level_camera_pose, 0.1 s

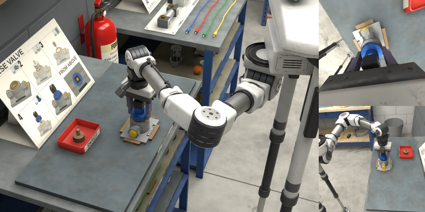R -67 1019 1251, 0 100 0, -89 0 46, 57. Base. Camera 1997, 0 62 78, 100 0 0
R483755563500600500411500546057 B500500500

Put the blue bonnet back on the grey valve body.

R483756563500600500411500546045
